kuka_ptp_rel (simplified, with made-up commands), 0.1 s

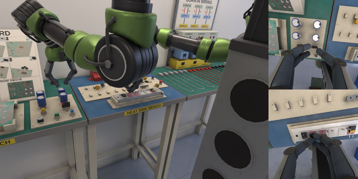R joints -34 -5 101 33 -72 123, 375 46 65, 0 0 -100, -5 -100 0, 0, tips 0 -8 145, 12 9 147, -12 3 145. L joints 27 -5 110 40 -111 73, 421 317 116, 14 4 -99, 1 -100 -4, 14, tips 0 16 146, 12 -15 147, -12 -15 147. Torso joints 732. Base. Camera -227 386 392, 77 -46 -43, -48 -87 7

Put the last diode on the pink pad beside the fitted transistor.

R: PTP_REL {A1 0.01, A2 -0.02, A3 -0.04, A4 -0.22, A5 0.31, A6 0.42}
L: GRIP(14.9)
